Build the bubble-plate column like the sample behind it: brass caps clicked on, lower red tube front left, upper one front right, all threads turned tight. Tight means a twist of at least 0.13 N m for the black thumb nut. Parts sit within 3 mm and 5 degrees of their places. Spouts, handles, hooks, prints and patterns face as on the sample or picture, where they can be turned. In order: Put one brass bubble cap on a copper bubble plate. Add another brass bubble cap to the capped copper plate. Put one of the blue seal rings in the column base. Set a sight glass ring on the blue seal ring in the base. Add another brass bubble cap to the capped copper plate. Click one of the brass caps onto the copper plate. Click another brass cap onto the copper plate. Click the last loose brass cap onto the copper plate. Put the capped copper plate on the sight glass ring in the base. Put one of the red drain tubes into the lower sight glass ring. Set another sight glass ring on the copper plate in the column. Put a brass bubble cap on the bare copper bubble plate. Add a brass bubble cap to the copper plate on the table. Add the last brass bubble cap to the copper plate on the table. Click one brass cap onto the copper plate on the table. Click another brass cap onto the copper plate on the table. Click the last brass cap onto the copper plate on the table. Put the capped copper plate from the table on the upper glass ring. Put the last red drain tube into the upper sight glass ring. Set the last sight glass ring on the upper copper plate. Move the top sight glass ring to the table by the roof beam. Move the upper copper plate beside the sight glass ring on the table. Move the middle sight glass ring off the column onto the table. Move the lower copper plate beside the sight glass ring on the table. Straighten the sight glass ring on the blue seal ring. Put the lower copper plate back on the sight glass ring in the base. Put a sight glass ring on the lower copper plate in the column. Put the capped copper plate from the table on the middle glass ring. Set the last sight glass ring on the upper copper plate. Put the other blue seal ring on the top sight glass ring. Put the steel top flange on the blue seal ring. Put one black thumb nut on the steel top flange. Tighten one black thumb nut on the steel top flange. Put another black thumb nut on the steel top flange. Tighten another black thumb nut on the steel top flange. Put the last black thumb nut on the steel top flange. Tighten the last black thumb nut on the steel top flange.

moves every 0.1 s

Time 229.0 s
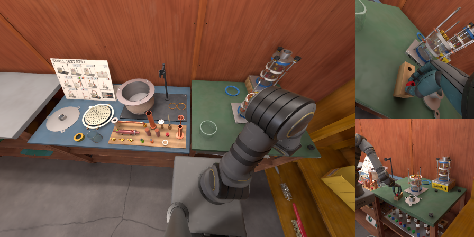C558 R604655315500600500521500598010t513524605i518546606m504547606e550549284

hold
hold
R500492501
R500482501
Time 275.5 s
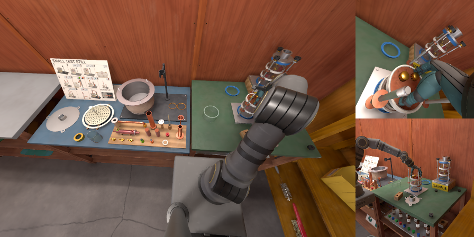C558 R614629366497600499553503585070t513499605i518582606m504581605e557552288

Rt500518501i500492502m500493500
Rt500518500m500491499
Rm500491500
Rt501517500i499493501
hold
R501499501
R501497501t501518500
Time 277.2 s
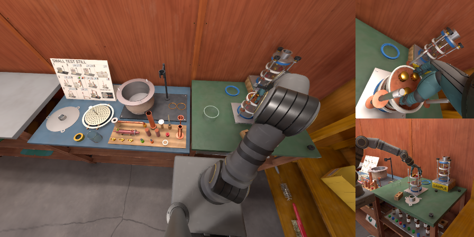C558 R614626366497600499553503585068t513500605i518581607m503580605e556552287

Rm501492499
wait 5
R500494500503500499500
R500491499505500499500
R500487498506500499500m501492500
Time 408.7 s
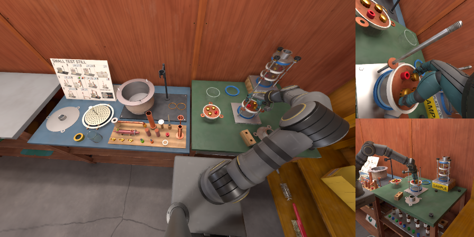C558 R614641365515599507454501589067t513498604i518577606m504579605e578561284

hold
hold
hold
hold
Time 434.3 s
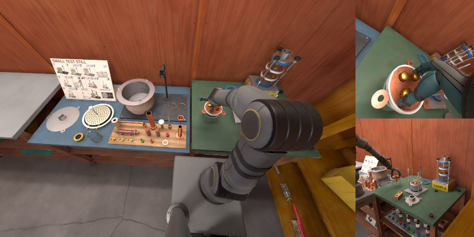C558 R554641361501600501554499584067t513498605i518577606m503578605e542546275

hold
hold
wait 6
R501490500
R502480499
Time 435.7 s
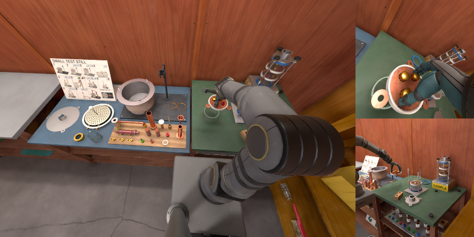C558 R558624360500600501555499584067t513498605i518577606m503578605e541544266

R535446490
R541449490500501500500
R546454491
R551459493
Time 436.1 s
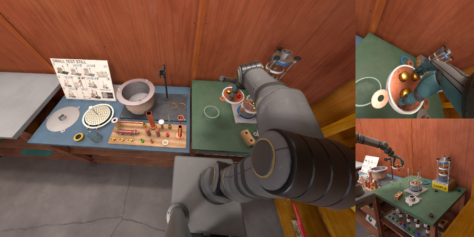C558 R573606356500600501556499583067t513498605i518577606m503578605e541544258

R555465496
R559470500500499500500
R561478504500498500500
R562486509
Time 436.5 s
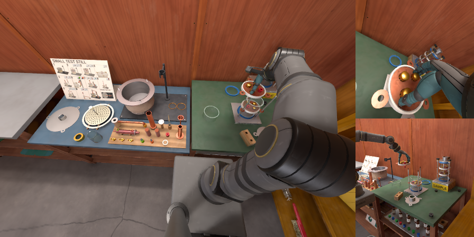C558 R590597356499600501555499583067t513498605i518577606m503578605e543544262

R559497515500498499500
R553506520
R542514521
R530518519
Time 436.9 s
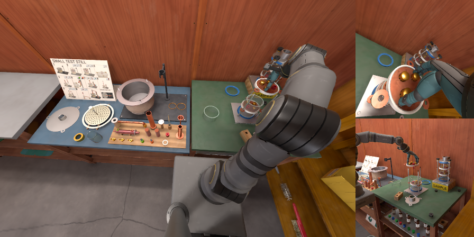C558 R611599362500600501554499584067t513498605i518577606m503579605e550546276

R517518514
R508514509
R502508504
hold
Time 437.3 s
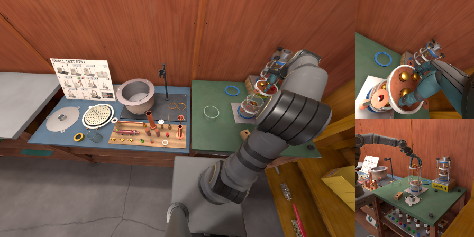C557 R613603366500600501553499585067t513498605i518577606m503579605e552547281

hold
Rm502491500
hold
hold
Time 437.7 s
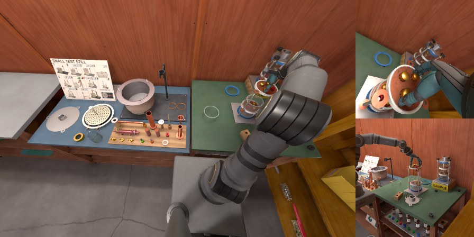C558 R614604365500600501554499584067t513498605i518577606m504579606e553549281

Ri498489500
hold
hold
hold
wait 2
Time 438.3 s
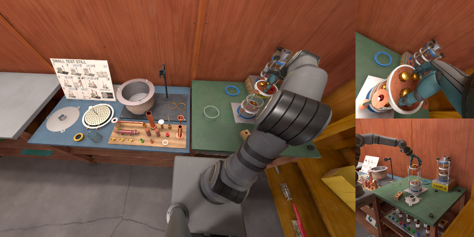C558 R614604365500600501554499584067t513498605i518577605m504579606e553549281

hold
hold
Rt500517501
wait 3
R500500501499499498500
R499502502498498497500
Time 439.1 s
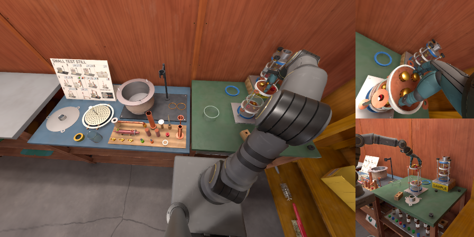C558 R614605365501600501553499585067t513498605i518577605m504579606e553549281

R499504502498498497500
R499504501
hold
hold
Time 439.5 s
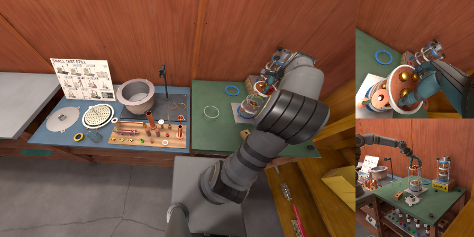C558 R614606366503600499552499585067t513498605i518577605m504579606e553549281

hold
hold
hold
hold
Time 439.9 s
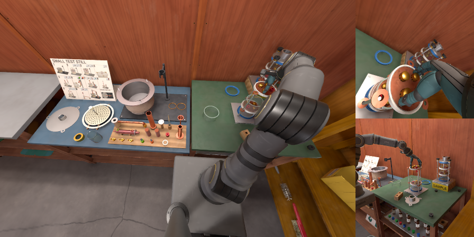C558 R614606366503600499552499585067t513498605i518576605m504579606e553549281

hold
hold
hold
hold
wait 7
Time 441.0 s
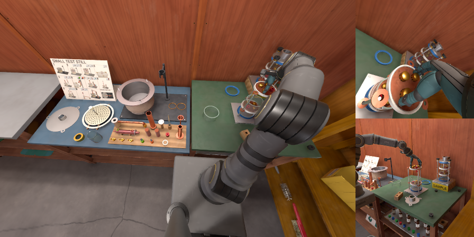C558 R614606366503600499552499585067t513498605i518576605m504579606e553549281

hold
hold
hold
hold
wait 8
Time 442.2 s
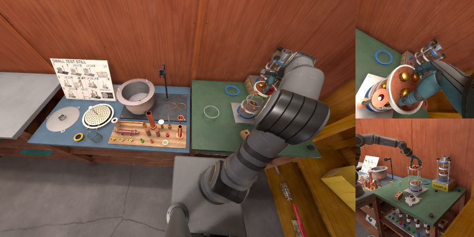C558 R614606366503600499552499585067t513498605i518576605m504579606e553549281

hold
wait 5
Rm501490499
R500499500500499499500
R499500500
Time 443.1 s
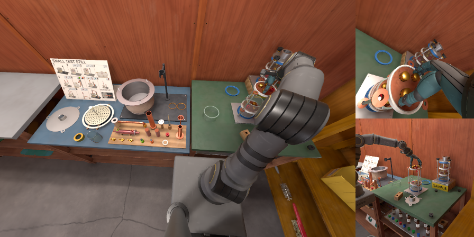C558 R614606366504600500552499586067t513498605i518576605m504579606e553549281

R499501500500499499500
R499502500
R500502500t499517501
R500502500
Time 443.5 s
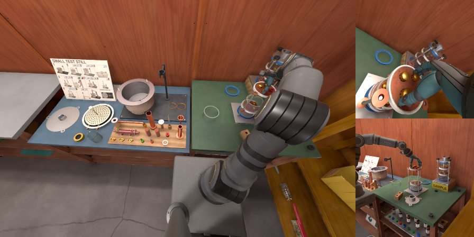C558 R614607366504600500551498586067t513498605i518576605m504579606e553549281

hold
hold
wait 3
Rt500517501
hold
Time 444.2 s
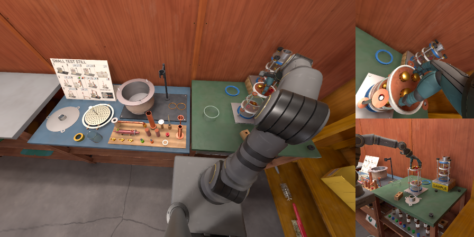C558 R614608366504600500551498586067t513498605i518576606m504579606e553549281

Ri498490501
hold
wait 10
Ri498490500
R501499500
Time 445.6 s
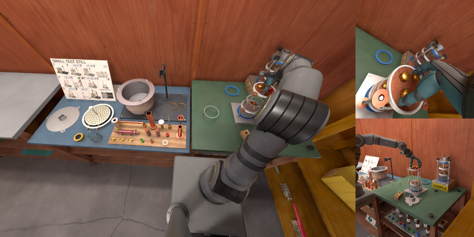C557 R613607366504600500550498586067t513498605i518576606m504579606e552548281

R501501500
R501504500
R500509499
R500513499500500500500
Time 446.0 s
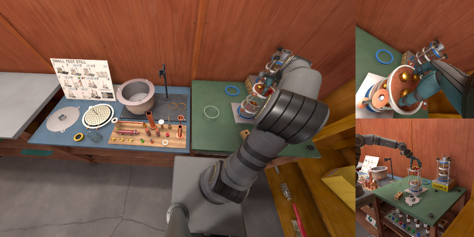C558 R614609366504600500551498586067t513498605i518575606m504579606e553549282

R500518500
R500522500
R500524500
R500525500
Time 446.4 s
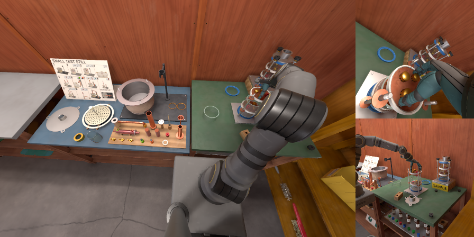C557 R613616366504600500550498587067t513498605i518575606m504579606e553548283

R501523500
R500520500
R500515500500500499500
R500511500
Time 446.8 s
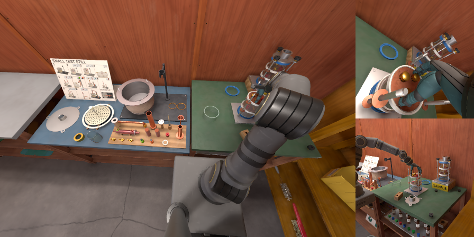C558 R614625366505600500551498586067t513498605i518575606m504579606e555551285

hold
hold
hold
hold
hold
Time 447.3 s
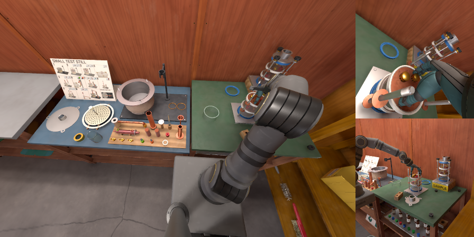C558 R614627366505600500550498586067t513498605i517575606m504579606e555551285

hold
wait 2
R500500500500499500500
R500501500500499499500
R500503500
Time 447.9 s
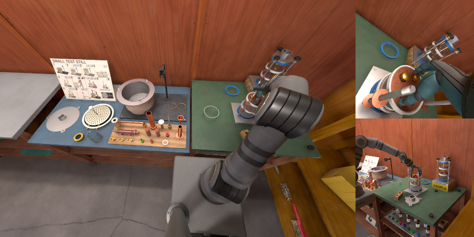C558 R614627366505600500550498587067t513498605i517575606m504579606e556551285

R499503500
R500502500t501517501
R500501500
R500500500i499491500
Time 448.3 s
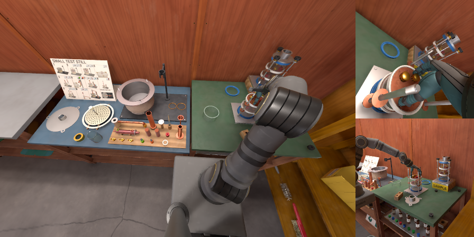C558 R614629366506600500550497587067t513498605i517575606m504579606e556551286

R500500500t500517501
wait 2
Rt500509501i499495500m501494500
Rt500501500i500499500m500499500
Rt500499500i500501500m500501500
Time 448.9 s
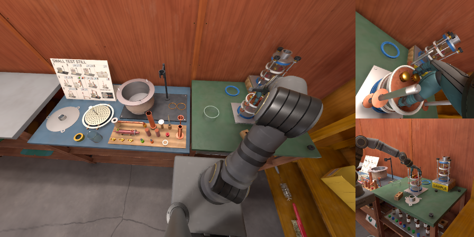C558 R614629366506600500550497587068t513497605i518575606m504579606e556551286

Rt500499500i500502500m500502500
Rt500499500i500502500m500502500
Rt500498500i500503500m500503500
hold
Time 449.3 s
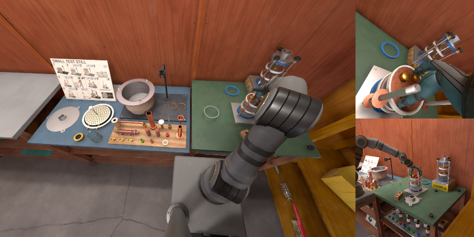C558 R614629366506600500550497587073t513495605i518579606m503582606e556551286

hold
Rt500498499
Rt500497499
R500496500
R500488500
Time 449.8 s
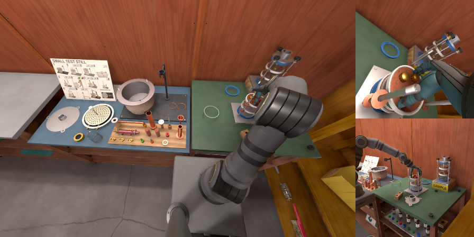C558 R614629366506600500550497587075t513494604i518580606m503583606e556551286

R500482500
R500480500i500502500m500501500
R501485500t500501501i500504500m500502500
Ri500504500
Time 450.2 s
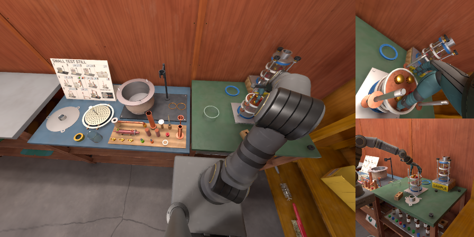C558 R614622366506600500550497587078t513492604i518582606m503584606e555550284

hold
Ri500501499
hold
hold
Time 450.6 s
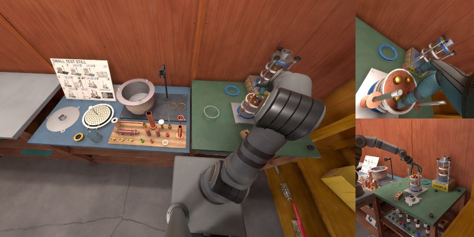C558 R614622366506600500550497587078t513494605i518583606m503585606e554550284

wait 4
R499500500
hold
hold
hold
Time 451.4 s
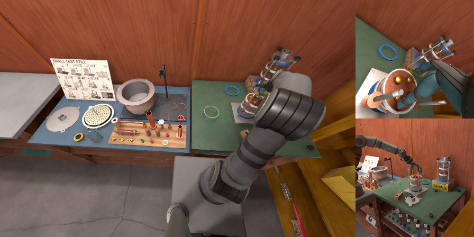C558 R614622366506600500550497587077t513494605i518581607m503585606e554550284

R500490500t500497499i500507498m500503499
R499480500t500491496i500512495m500509497
R495467498500503501500t499487494i500517492m500514494
R488462495500506501500t501483491i500517491m500517491
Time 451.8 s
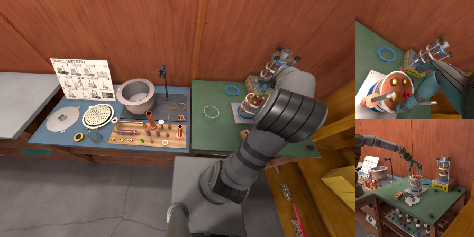C558 R613616366506600500550498586081t513487602i518590604m503593603e553549282

R474465490500510501500t498485491i500514491m500515490
R460475486500512501500t499490493i500511492
R447489485500513502500t500495495i500510492
R441499487500513502500t501497497i500507493
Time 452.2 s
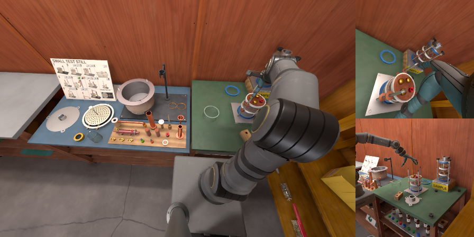C558 R598606361504600499563498578081t513472592i518604596m503608593e546545273

R437509491500512502500
R436515495500510502500
R437521498501509502500
R439526501501508502500
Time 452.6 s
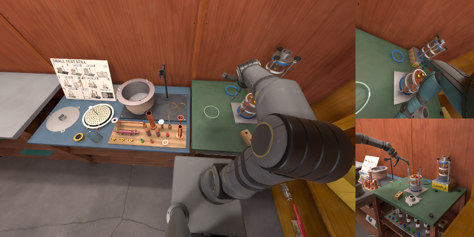C558 R575612359502600500572499570081t513470591i518608592m503608593e543544265

R444533503501507502500
R449541505500506502500
R459548506500505501500
R468551506500504501500
